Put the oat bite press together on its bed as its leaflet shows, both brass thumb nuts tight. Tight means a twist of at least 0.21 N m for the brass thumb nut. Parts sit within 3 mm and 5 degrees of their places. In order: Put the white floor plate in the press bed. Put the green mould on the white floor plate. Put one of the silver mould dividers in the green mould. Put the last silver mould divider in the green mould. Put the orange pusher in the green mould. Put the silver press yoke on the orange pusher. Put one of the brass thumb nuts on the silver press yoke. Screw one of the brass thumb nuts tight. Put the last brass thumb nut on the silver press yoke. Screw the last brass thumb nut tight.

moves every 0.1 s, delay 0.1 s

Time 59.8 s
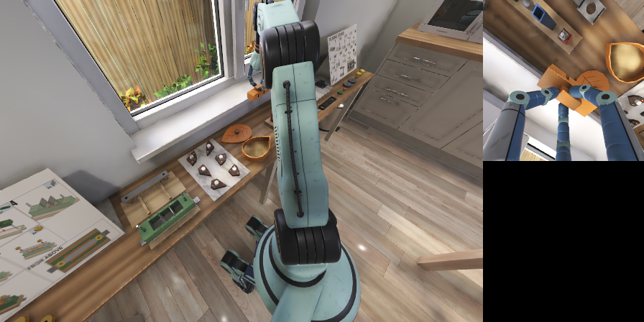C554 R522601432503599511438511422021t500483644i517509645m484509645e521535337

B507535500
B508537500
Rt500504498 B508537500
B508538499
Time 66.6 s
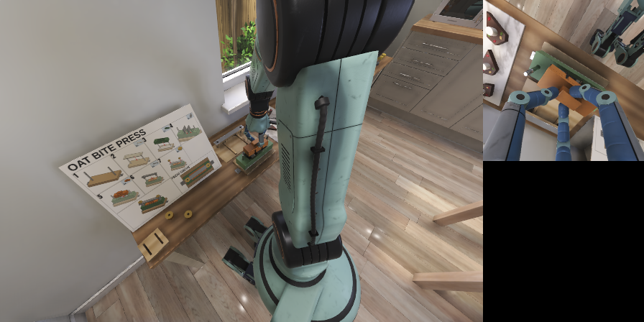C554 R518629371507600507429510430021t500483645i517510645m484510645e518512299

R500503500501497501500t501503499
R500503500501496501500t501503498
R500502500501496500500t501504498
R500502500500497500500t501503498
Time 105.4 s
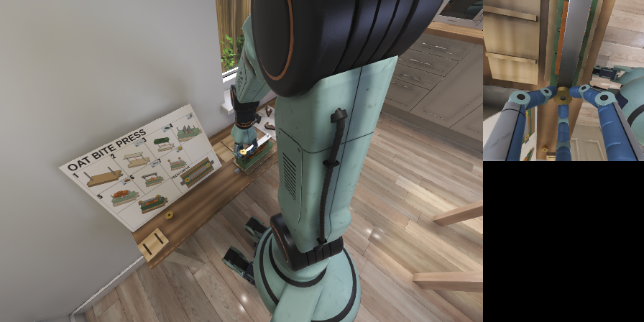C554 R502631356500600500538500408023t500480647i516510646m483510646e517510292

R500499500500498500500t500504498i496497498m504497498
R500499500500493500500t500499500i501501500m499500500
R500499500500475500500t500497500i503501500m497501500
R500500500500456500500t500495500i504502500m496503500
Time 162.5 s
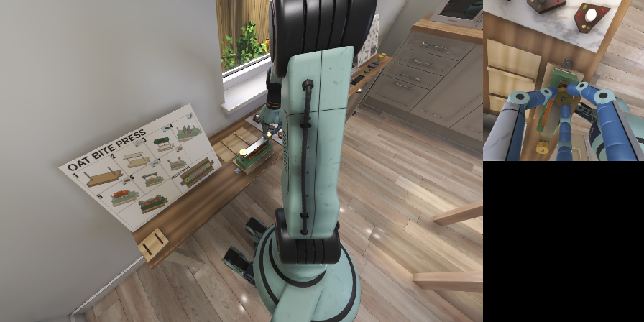C554 R530631383499600500555500417022t500481645i518505645m484512646e522517313

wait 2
R499499499t500506497i489501496m508491495
R499497499t500501500i500499500m501500500
R499489499t500498500i502501500m498501500
R500479498501501500500t500496500i503503500m496501500
R500471495505501500500t500489500i508508500m490504500
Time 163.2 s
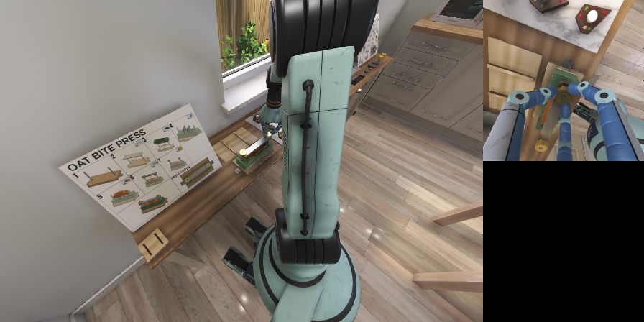C554 R530628383499600500555500416025t500480646i520505646m484513646e522516310

R500468491509500500500t500484501i513511501m485506501
R500470487513500500500t500487501i511510501
R501473485516500500500t500492500i507507500
R501474484516500500500i503504500m496501500
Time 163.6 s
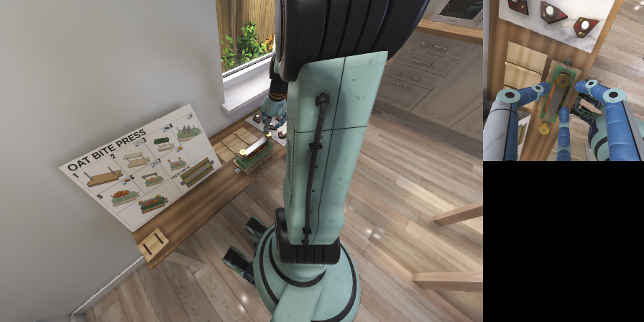C554 R530615379499599516554514417054t500465647i531516647m470518647e521509291

R501474484516500500500
R500475485516500500500t500499500
R500476486516500500500
R500481489512500500500
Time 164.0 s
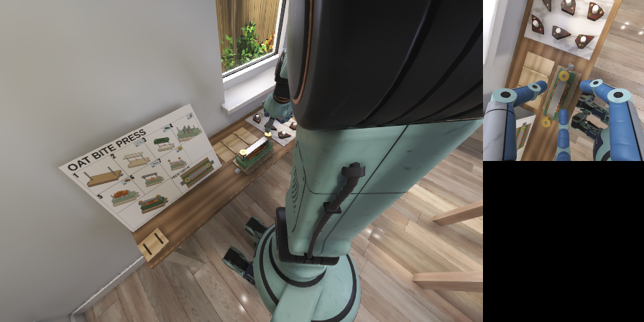C554 R531603373499592540554534423059t500462646i533519646m467519647e519508268

R500488492507500500500
R500495497503500500500
hold
hold
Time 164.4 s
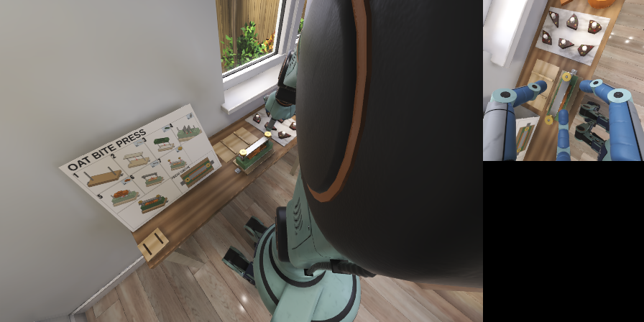C554 R531599371499587549554542427059t500462646i533519646m467519647e518508262

hold
hold
hold
hold
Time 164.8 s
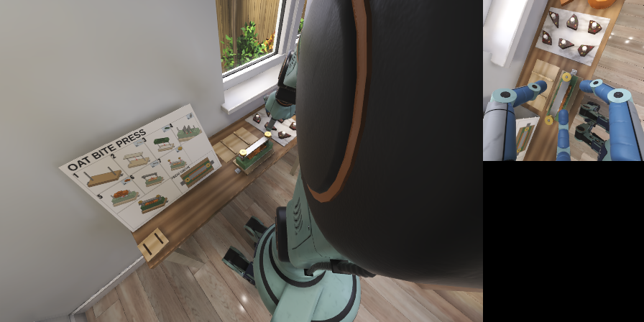C554 R531599371499587549554542427059t500462646i533519646m467519647e518508262

hold
hold
hold
hold
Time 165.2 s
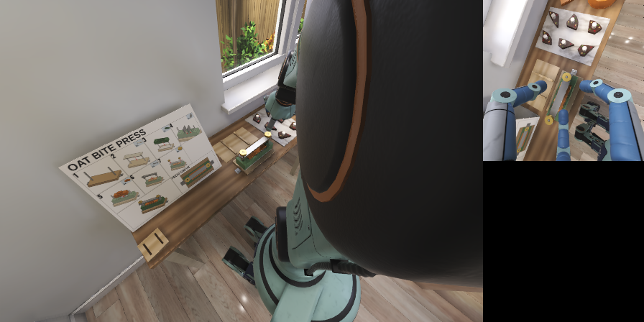C554 R531599371499587549554542427059t500462646i533519646m467519647e518508262

done
